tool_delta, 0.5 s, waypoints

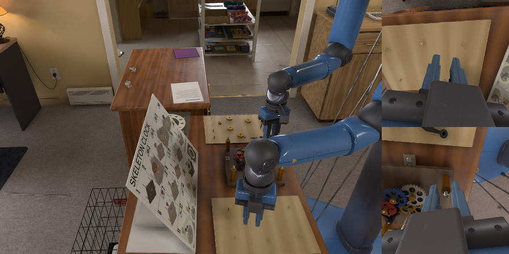R 276 669 869, 0 100 0, 96 0 27, 23. L 146 660 500, 0 100 0, -97 0 23, 20. Base. Camera 752, -1 58 81, 100 2 0

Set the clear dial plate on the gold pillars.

R554441457494502440503 L413550471508504586502 B500500500
